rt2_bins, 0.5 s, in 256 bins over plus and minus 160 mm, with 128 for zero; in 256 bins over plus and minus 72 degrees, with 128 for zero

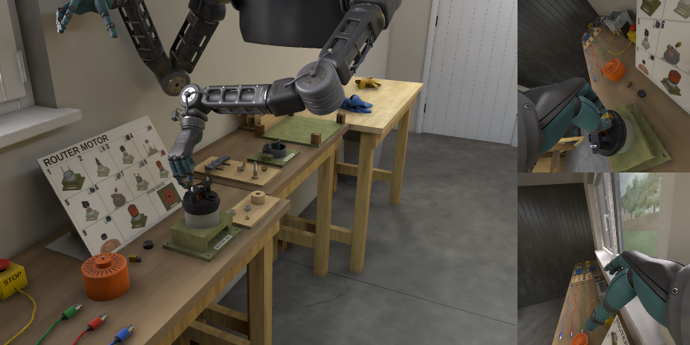R 468 -343 1402, 55 51 -66, 82 -50 29, 96, tips 15 -12 123, 21 106 124, 4 106 125, -13 107 122. L 407 -128 1011, -1 20 -98, -100 -4 0, 1, tips 16 -36 124, 16 -59 125, 7 -45 63, -10 -43 55. Base. Camera 1352 593 1548, -81 -43 -40, -47 88 -1

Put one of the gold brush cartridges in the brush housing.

0 128 128 128 128 128 128 0 128 128 128 128 128 128 128 128 128 128 128 128 128 129 127 128 125 128 255 128 128 128 128 128 128 128 128 128 128 128 128 128 128 128
